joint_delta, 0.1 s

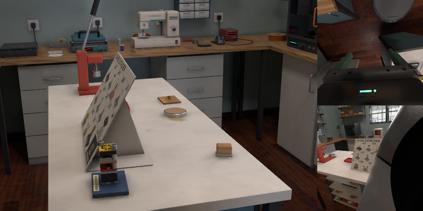R joints 40 26 91 0 63 -40, 359 -336 201, 0 0 -100, 0 100 0, 110. Torso joints 444. Base. Camera 603 -1022 519, 14 95 -29, 99 -15 -2

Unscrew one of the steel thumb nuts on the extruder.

R498498502499499502500 B506523500
